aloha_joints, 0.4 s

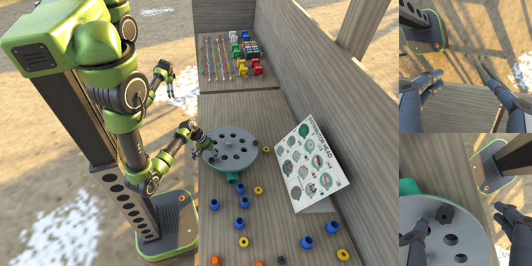R joints -47 -14 105 -38 -82 -102, 337 -42 940, -1 0 -100, -88 48 1, 117, tips 0 -75 146, 12 60 147, -12 59 147. L joints 50 -18 124 -18 -71 -152, 263 491 1037, 0 0 -100, 22 98 -1, 79, tips 0 49 145, 12 -47 147, -12 -48 147. Torso joints 827. Base. Camera 181 -748 1888, 13 68 -72, 96 -26 -7
[0.874, -0.307, 2.168, -0.316, -1.240, -2.661, 0.63, 0.000, 0.049, 0.145, 0.012, -0.047, 0.147, -0.012, -0.048, 0.147, -0.820, -0.246, 1.833, -0.672, -1.426, -1.779, 0.93, 0.000, -0.075, 0.146, 0.012, 0.060, 0.147, -0.012, 0.059, 0.147, 0.827, 0.000, 0.000, 0.000]

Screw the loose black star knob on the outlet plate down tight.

[0.875, -0.307, 2.167, -0.316, -1.240, -2.662, 0.63, 0.000, 0.049, 0.145, 0.012, -0.048, 0.147, -0.012, -0.048, 0.147, -0.603, -0.320, 1.891, -0.333, -0.950, -2.597, 0.80, 0.000, -0.075, 0.146, 0.012, 0.042, 0.147, -0.012, 0.042, 0.147, 0.827, 0.000, 0.000, 0.000]
